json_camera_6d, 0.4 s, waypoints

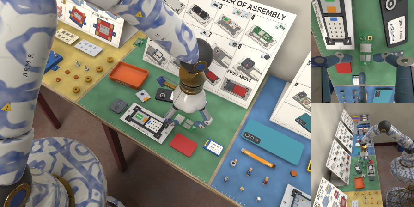R 93 47 720, 2 60 80, 90 -36 25, 54, tips 0 -34 136, 31 18 136, -30 18 136. Base. Camera 647, -1 -59 -81
{"arm": {"position": [0.093, 0.047, 0.720], "rotation": [-0.435, -0.715, 0.547, 0.900, -0.358, 0.247], "gripper": 0.054, "thumb": [0.000, -0.034, 0.136], "index": [0.031, 0.018, 0.136], "middle": [-0.030, 0.018, 0.136]}, "base": [0.000, 0.000, 0.000]}

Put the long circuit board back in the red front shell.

{"arm": {"position": [0.106, 0.051, 0.729], "rotation": [-0.430, -0.725, 0.538, 0.902, -0.357, 0.241], "gripper": 0.054, "thumb": [0.000, -0.034, 0.136], "index": [0.030, 0.018, 0.136], "middle": [-0.030, 0.017, 0.135]}, "base": [0.000, 0.000, 0.000]}
